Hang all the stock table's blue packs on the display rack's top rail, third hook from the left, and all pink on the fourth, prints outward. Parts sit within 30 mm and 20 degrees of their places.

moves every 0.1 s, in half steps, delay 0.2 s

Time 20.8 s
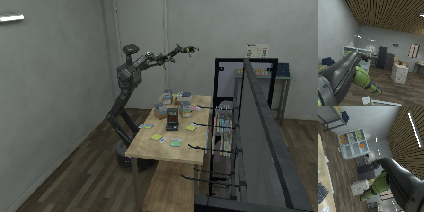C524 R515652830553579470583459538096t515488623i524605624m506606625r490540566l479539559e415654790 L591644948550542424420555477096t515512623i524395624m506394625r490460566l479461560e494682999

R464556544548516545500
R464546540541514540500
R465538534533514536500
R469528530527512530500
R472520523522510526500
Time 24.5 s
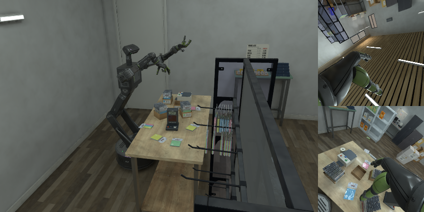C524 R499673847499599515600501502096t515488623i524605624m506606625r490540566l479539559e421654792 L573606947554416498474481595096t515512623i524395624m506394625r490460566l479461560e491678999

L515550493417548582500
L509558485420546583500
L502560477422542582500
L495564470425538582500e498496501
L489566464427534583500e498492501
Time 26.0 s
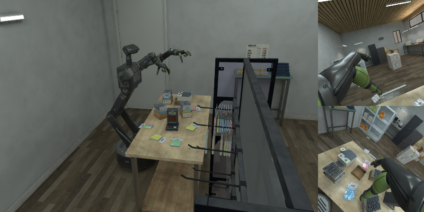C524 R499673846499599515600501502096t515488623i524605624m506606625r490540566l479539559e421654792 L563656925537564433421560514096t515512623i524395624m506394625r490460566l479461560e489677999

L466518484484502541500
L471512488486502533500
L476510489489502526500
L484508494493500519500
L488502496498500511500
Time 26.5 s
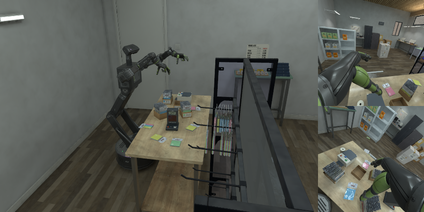C524 R499673846499599515600501502096t515488623i524605624m506606625r490540566l479539559e421654792 L553662919510560421404528508096t515512623i524395624m506394625r490460566l479461560e489677999

L492500498
hold
hold
hold
E489499
E465497
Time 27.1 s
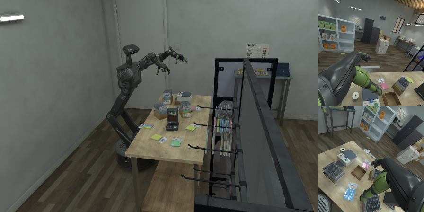C524 R499673846499599515600501502096t515488623i524605624m506606625r490540566l479539559e421654792 L551663919506559420402521508096t515512623i524395624m506394625r490460566l479461560e489677999

E432495
E399493
E375491
E363490
E366490
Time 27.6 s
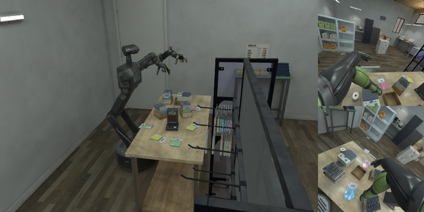C524 R499673846499599515600501502096t515488623i524605624m506606625r490540566l479539559e421654792 L551663919506559420402521508096t515512623i524395624m506394625r490460566l479461560e489677999

E383491
E413493
E449496
hold
hold
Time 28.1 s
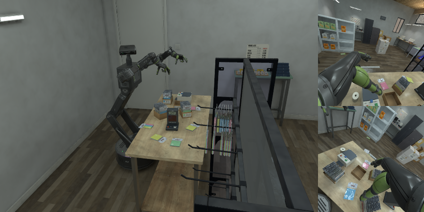C524 R499673846499599515600501502096t515488623i524605624m506606625r490540566l479539559e421654792 L551663919506559420403521508096t515512623i524395624m506394625r490460566l479461560e489677999

hold
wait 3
E502500
E517497
E545492
E578487
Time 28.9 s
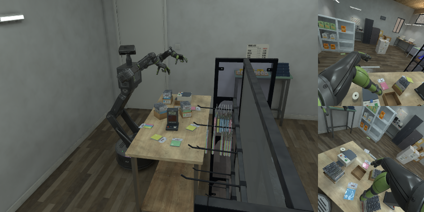C524 R499673846499599515600501502096t515488623i524605624m506606625r490540566l479539559e421654792 L551663919506559420403521508096t515512623i524395624m506394625r490460566l479461560e489677999

E610481
E634477
E647475
E649475
E639476
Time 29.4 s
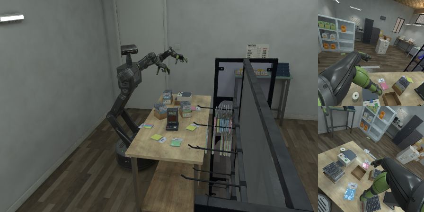C524 R499673846499599515600501502096t515488623i524605624m506606625r490540566l479539559e421654792 L551663919506559420403521508096t515512623i524395624m506394625r490460566l479461560e489677999

E619479
E589485
E553491
hold
hold
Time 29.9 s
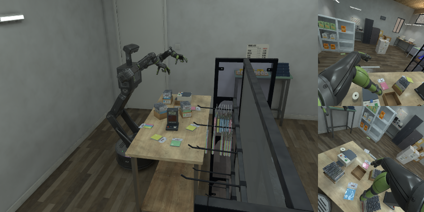C524 R499673847499599515600501502096t515488623i524605624m506606625r490540566l479539559e421654792 L551663919506559420403521508096t515512623i524395624m506394625r490460566l479461560e489677999

hold
hold
hold
hold
R488484502504504501500t500505501i500493501m500494500 L483484495501502504500t500495501i500507501m500506500
R477466506509510501500t500512501i500485501m500488500 L465470491503504508500t500488501i500515501m500512500
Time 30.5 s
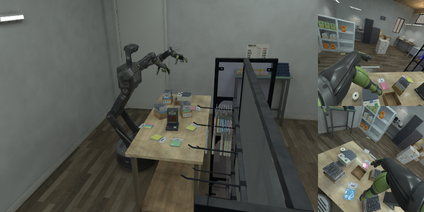C524 R499673846499599515600501502096t515488623i524605624m506606625r490540566l479539559e421654792 L551663919506559420402521508096t515512623i524395624m506394625r490460566l479461560e489677999

R464450506513514502500t500512501i500486501m500488500 L445454488507508513500t500488501i500514501m500512500
R457440509516516503500t500513500i500489500m500488500 L428444487512510515500t500487500i500511500m500512500
R450438509517518505500t500512500i500489500m500488500 L411438489516512516500t500488500i500511500m500512500e508454480
R448438510517518505500t500513500i500489500m500488500 L401440495521514516500t500487500i500511500m500512500e503444480
R446440510516516503500t500513500i500489500m500488500 L394444501522516514500t500487500i500511500m500512500
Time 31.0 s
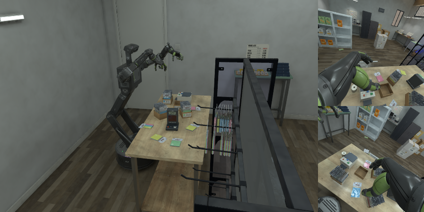C524 R490660849499596527599504489068t515505624i524586626m506589625r490540566l479539559e416650793 L536652916493565424402508516068t515495624i524414626m506411625r490460566l479461560e491669999

R446444510516516503500t500511500i500488500m500488500 L393450508524516513500t500489500i500512500m500512500
R445446511516516503500t500510500i500488500m500488500 L389456516527514510500t500490500i500512500m500512500
R443448512516514503500t500509500i500488500m500488500e470480504 L391462521530514506500t500491500i500512500m500512500
R438450511515514505500t500509500i500494500m500493500 L399468527529512505500t500491500i500506500m500507500
R438454509514514504500t500508500i500496500m500495500 L410474527527510503500t500492500i500504500m500505500
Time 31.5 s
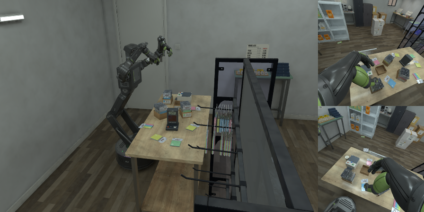C524 R476645853502591541596509475032t515522624i524568626m506570625r490540566l479539559e409645793 L506640920477579443404493529032t515478624i524432626m506430625r490460566l479461560e490655999

R448462508511512502500t500503500m500496500 L430480525522508503500t500497500m500503500
R462472507508508504500i500498500m500499500 L452486519516506503500i500502500m500501500e489472493
R480486505t500506499i500496499m500496499r500501499l500501499 L476494511509504501500t500494499i499504499m500504499r500500499l500500499
R492494503t500502500i500500499m500499500r500501500l500501500 Lt500499500i500501500m500501500r500499500l501500500
R498498501500500500500i500501500 Lt500499500i500499500
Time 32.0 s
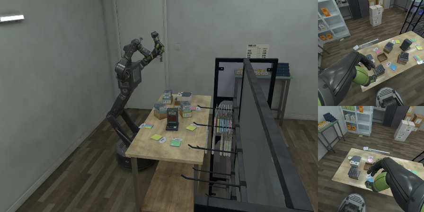C524 R464636855504587548593514467020t515529624i524563626m506564625r490540566l478539559e404642794 L490636926473587459406486533020t515471624i524437626m506436625r490460566l479461559e487646999

Rl501500501 L498498501l500500501
hold
Rr500499500 B499497501
Lr500501500 B496491502
B493484504
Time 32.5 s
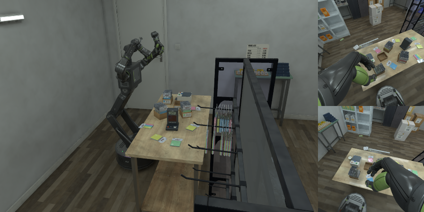C524 R465636854504587549593514467018t515530624i524564626m506563625r490541566l479539560e404642794 L490636926473587460407486533019t515470624i524436626m506436625r490459566l478461560e487646999

B491477505
B489470506
B487465508
B484460509
B482454510
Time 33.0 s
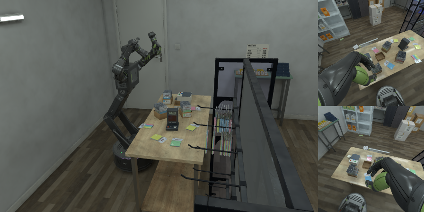C524 R456636845503587549594514469018t515530624i524564626m506563625r490540566l479539560e396642782 L480636917474587459406486531019t515470624i524436626m506436625r490460566l478461560e476646996

B481450511
B479446513
B478443513
B477439514
B476436514
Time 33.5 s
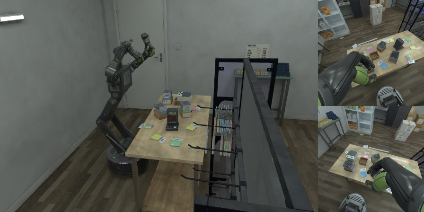C524 R440636825501587549595514473018t515530624i524564626m506563625r490540566l479539560e383642760 L461636898475587458405486527019t515470624i524436626m506436625r490460566l478461560e453646977

B476436514
B475435515
B475435515
B476436515
B476437514
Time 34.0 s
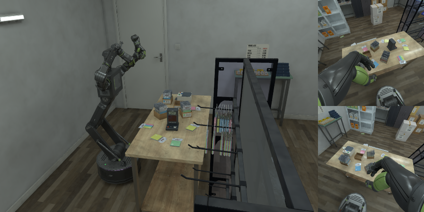C524 R422636798498587549597514478018t515530624i524564626m506563625r490540566l479539560e368642730 L438636872478587457403486522019t515470624i524436626m506436625r490460566l478461560e426646951

B477440513
B478443513
B479446513
B481450512
B483454510
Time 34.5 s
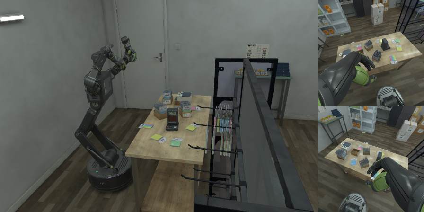C524 R405636772496587549598514483018t515530624i524564626m506563625r490540566l479539560e356642702 L418636847480588456402486517019t515470624i524436626m506436625r490460566l478461560e402646926

B485460508
B487466508
B489472507
B491478505
B493484503
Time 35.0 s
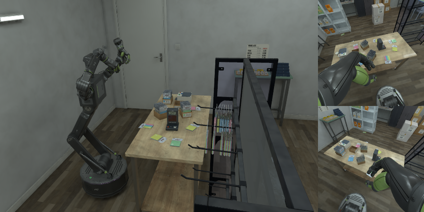C524 R396636755494587549598514487018t515530624i524564626m506563625r490540566l479539560e349642684 L406636830482588455402486513019t515470624i524436626m506436625r490460566l478461560e388646909

B496491502
hold
hold
hold
hold
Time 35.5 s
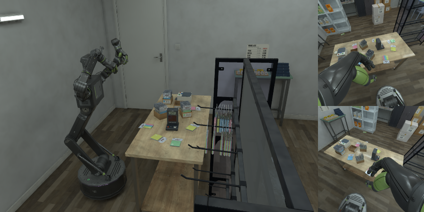C524 R394636752494587548598514487018t515530624i524564626m506563625r490540566l479539560e347642680 L403636827482587455402486513019t515470624i524436626m506436625r490460566l478461560e384646905

hold
hold
R515502504500504500500 L514502500498492500500
R538506513498510502500 L539508503496484502500
R565510522499516504500 L565514506493476505500
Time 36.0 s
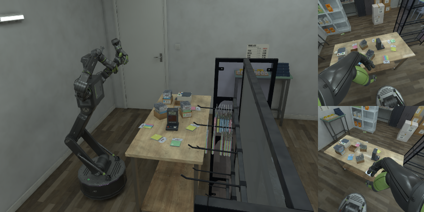C524 R395636752494587548598514486018t515530624i524564626m506563625r490540566l479539560e348641680 L405636827483587454402486511019t515470624i524436626m506436625r490460566l478461560e385646905

R582514528499522504500 L586520507491470507500
R595524534499526504500 L598528512489464507500
R602532537497528504500e551478548 L603536515491460505500
R600538540496528502500e551480554 L602542521493458505500
R596540542498526500500e554486556 L600544523495458505500
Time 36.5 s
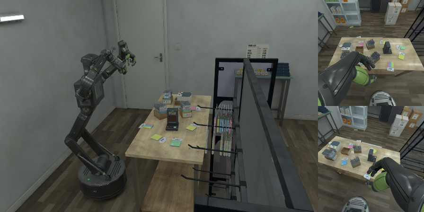C524 R418642760500588547592518466018t515530624i524564626m506563625r490540566l479539560e360636690 L429643829492582444403480484019t515470624i524436626m506436625r490460566l478461560e388651905

R592546545498526500500e556492559 L596548526494458503500
R590552545496526499500e557496563 L592552528496458502500
R585560550496526497500e555502566 L589560535500460502500
R577566553498524496500e555508568 L583562538502460502500
R572570555498522496500e551512570 L576566543502460500500
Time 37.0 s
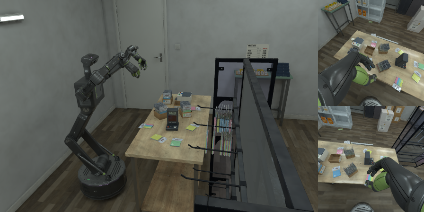C524 R445656772510590543582517445018t515530624i524564626m506563625r490540566l479539560e375634707 L457657837511580441417474450019t515470624i524436626m506436625r490460566l478461560e392656903

R566572558497522494500 L572568545504462498500
R560574561497522492500 L569572548506464497500
R555578566497522492500 L565574550508462497500e513518492
R545580567497520492500 L559576553510464497500
R537584572497518490500 L555576553512464496500
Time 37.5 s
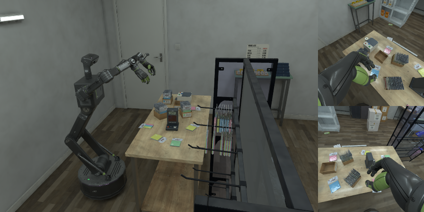C524 R464677788522590537569512429018t515530624i524564626m506563625r490540566l479539560e388639728 L478677850530582451440477423019t515470624i524436626m506436625r490460566l478461560e396662902

R528584575498518488500e537554586 L548580556513466494500
R518584578498516486500e539576584 L542582559515468492500
R506580582500516486500e537596580 L536582564517468492500
R501580583500514486500e527606581 L530582561519472493500
R499586567500512486500e517608570 L524584557517476494500
